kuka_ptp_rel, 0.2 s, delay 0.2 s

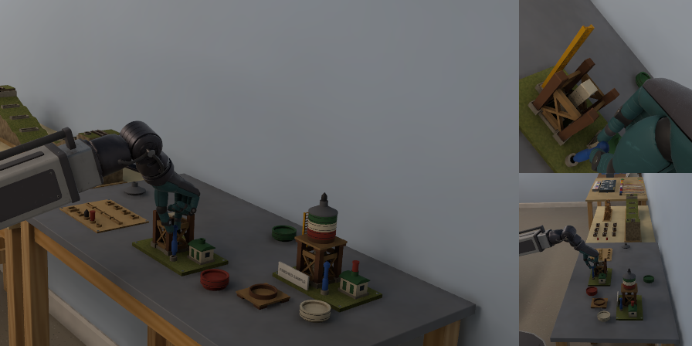R joints 15 105 33 13 -71 -24, 633 -101 86, -1 -4 -100, 99 15 -1, 0, tips 15 39 121, 16 62 122, 7 33 71, -8 29 64, -17 31 57. Torso joints 512. Base. Camera -386 -1318 678, 69 66 -28, 70 -71 5

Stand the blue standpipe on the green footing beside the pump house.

PTP_REL {A1 -0.01, A2 -0.47, A3 -1.0, A4 0.03, A5 0.46, A6 -0.10}
